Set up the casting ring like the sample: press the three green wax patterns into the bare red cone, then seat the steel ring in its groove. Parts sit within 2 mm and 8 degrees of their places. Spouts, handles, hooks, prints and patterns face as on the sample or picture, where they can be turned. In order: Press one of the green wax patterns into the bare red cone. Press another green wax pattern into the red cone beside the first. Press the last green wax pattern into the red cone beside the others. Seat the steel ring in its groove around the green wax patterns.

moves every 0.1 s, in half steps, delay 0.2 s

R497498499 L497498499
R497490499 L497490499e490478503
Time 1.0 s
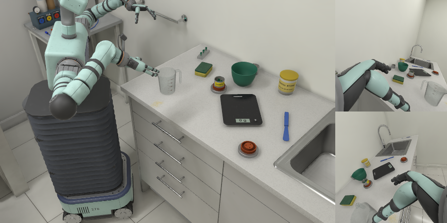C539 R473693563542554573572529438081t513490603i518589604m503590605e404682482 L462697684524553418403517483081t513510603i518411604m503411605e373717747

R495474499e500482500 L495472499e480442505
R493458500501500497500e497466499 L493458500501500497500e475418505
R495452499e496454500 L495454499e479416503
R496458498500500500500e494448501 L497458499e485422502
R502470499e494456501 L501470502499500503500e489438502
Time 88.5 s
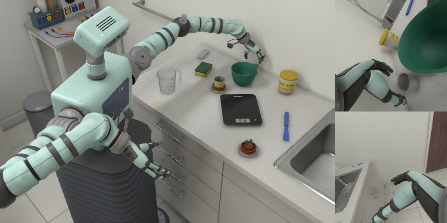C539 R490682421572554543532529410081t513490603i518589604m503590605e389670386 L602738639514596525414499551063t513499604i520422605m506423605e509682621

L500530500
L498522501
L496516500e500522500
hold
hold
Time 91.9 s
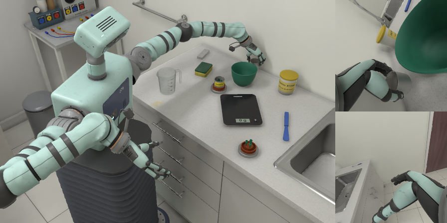C539 R490682421572554543532529410081t513490603i518589604m503590605e389670385 L604740639515596525414500551044t512489605i520432605m505433605e510685621

L499488498
L497478499
L497460499
L496444498
L497426490
L496416477500504500500
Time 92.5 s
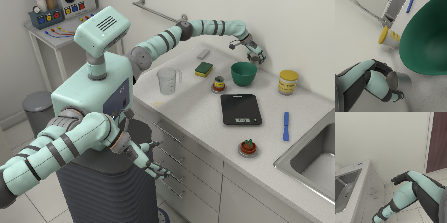C539 R490682421572554543532529410081t513490603i518589604m503590605e389670385 L604734639515596525414500551044t512489605i520432605m505433605e510681621

L495420452500510500500
L497432428500512500500
L495448410498514501500
L494460404498518501500
L494468399498518501500
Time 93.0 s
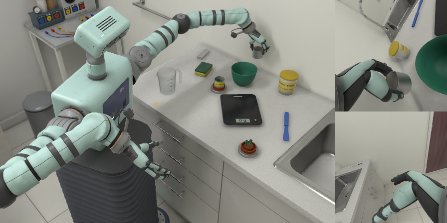C539 R490682421572554543532529410081t513490603i518589604m503590605e389670386 L604715626516596524418499557044t512489605i520432605m505433605e507673622

L491474398498518501500e505486492
L488478398498520501500
L485482397498520501500
L483486396498518501500
L483490396498518501500
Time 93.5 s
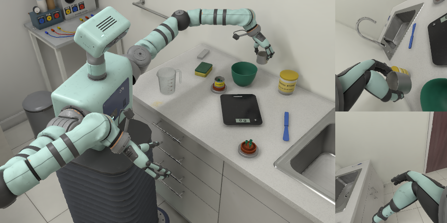C539 R490682421572554543532529410081t513490603i518589604m503590605e389670386 L602708599519596521429499571044t512489605i520432605m505433605e508670620

L481492397498520501500
L479494398498520501500
L478496399498518501500
L475498399500518500500
L473502400500520500500
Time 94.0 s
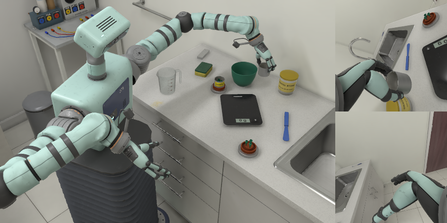C539 R490682421572554543532529410081t513490603i518589604m503590605e389670386 L598707570521596517443499582044t512489605i520432605m505433605e513671616

L471504401498520501500e528506469
L468506403498518501500m501517495e529504467
L468508403498518501500e530508464
L466510404498518501500
L464514405498518501500
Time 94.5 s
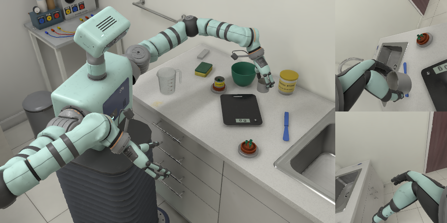C539 R490682420572554543532529410081t513490603i518589604m503590605e389670385 L591709542523596513458498591044t512489605i520432605m506433605e521673608

L463518406498520501500
L461522407498518501500
L460528410498518501500
L461532414498518501500
L464540424500516500500
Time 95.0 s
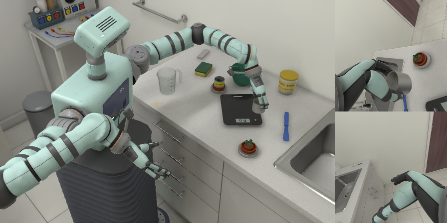C539 R490682420572554543532529410081t513490603i518589604m503590605e389670385 L581715516524597508475499597044t512489605i520432605m506433605e529678595

L467544436500512500500
L475544454498508501500
L483542471498506501500
L490532487t504465489
L495522496500502500500
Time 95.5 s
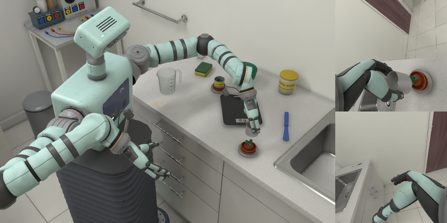C539 R490682420572554543532530410081t513490603i518589604m503590605e389670385 L574727497524597505486498599044t512489605i520432605m506433605e533685586

hold
hold
hold
hold
L498498504
L499498505
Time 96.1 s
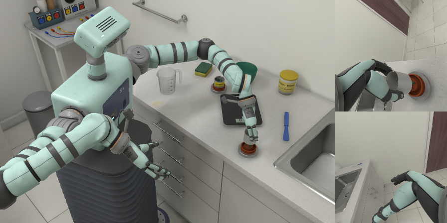C539 R490682420572554543532530410081t513490603i518589604m503590605e389670385 L573732496524597504488498599044t513489605i520432605m506433605e533687585

hold
hold
hold
L498504501499500498500
L497512502
L498516504
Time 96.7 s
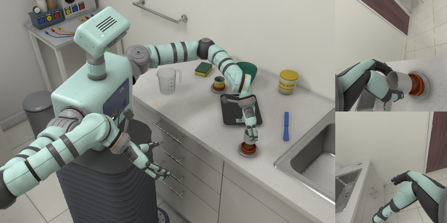C539 R490682420572554543532530410081t513490603i518589604m503590605e389670385 L573732496524597504488499599044t513489605i520432605m506433605e533688585

L498518504e501506497
L498518501e501506497
L498516501e501510497
L498514501t505466490m499517496e499510498
L498508501
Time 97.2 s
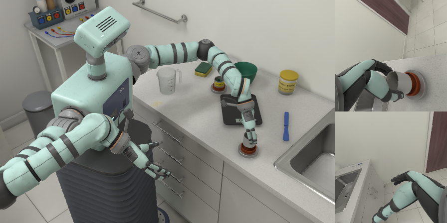C539 R490682420572554543532530410081t513490603i518589604m503590605e389670385 L573738497524597504488499599044t513489605i520432605m506433605e533690585

L498502501
hold
hold
L498498501501500497500
L497500502500500496500t501465489
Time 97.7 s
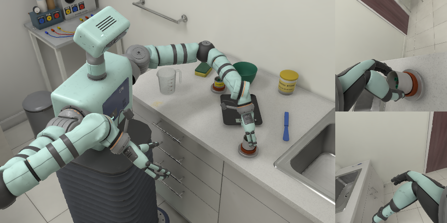C539 R490682420572554543532530410081t513490603i518589604m503590605e389670385 L573740496524597504488499599044t515489605i520432605m506434605e533691585

L497502502500500496500
L499502503
L498504501
L498504501
L498504501
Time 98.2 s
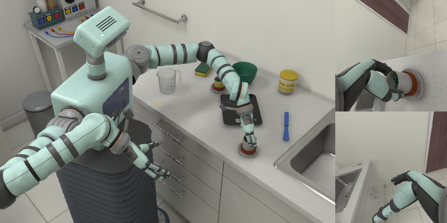C539 R490682420572554543532529410081t513490603i518589604m503590605e389670385 L573741496527596504488499599044t514489605i520432605m506434606e533691585

L501504502
L499506503
L499508503
L499508503
L498508504
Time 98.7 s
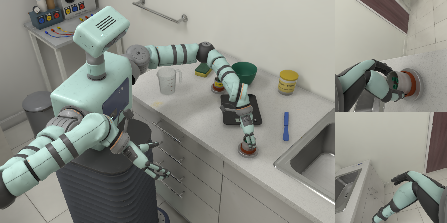C539 R490682420573554543532530410081t513490603i518589604m503590605e389669386 L573743496527596504488499599044t514489604i520432605m506434606e533692585

L499508503t501466490
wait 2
L501504502t501482497i499510499m500509498
L501498502t501500500i500500501m500501500
L499496503t500501500i500499500m500499500
L499496503t500501500i500498500m500498500
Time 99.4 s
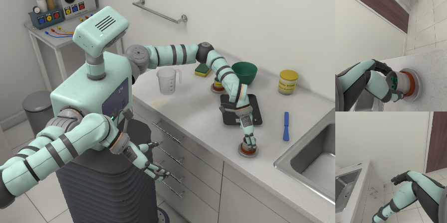C539 R489682420573554543532530410081t513490603i518589604m503590605e389669386 L573743496527596504488499599045t513490604i520432605m506434606e533692585

Lt500501500i500498500m500498500
L498494504t500502500i500497500m500497500
L497486502t500507500i500492500m500493500
L498478501t499511500i500488500m500488500
L498462501t499511500m500488500
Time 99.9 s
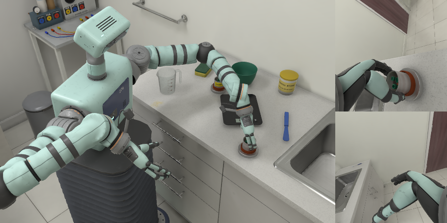C539 R490682420572554543532529410081t513490603i518589604m503590605e389670385 L573742497527596504488499599051t513493604i520428606m506430606e533692586

L497446502i500494500
L490428506
L481416511t501500500
L464422521t500499500
L449436532
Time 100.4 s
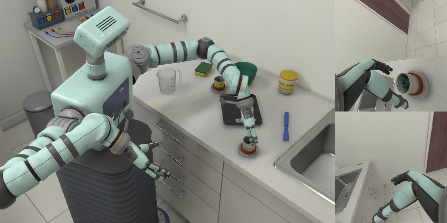C539 R490682420572554543532530410081t513490603i518589604m503590605e389670385 L572728497527596504488499599076t512505604i520416606m506417606e532683588

L448454533
L455470529i500501499
L466484520
L478492513
L490494506i500499500
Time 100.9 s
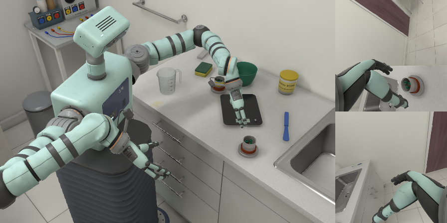C539 R490682420573554543532530410081t513490603i518589604m503590605e389670386 L560715504528596504488499599074t513504604i520418606m506417606e528676597

hold
hold
hold
hold
hold
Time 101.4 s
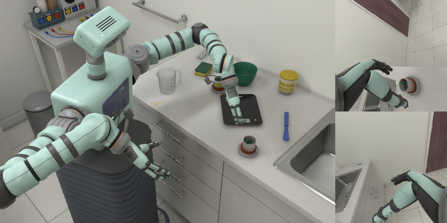C539 R490682420572554543532530410081t513490603i518589604m503590605e389670386 L558715505527596504488499599075t513504604i520417605m506417606e528675598

hold
hold
hold
hold
hold
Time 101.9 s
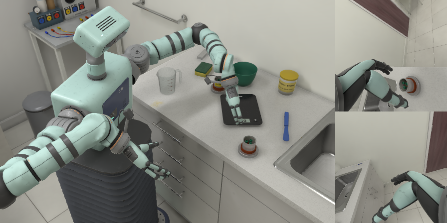C539 R490682420572554543532530410081t513490603i518589604m503590605e389670386 L558715505527596504488499599075t513504604i520417605m506417606e528675598

done
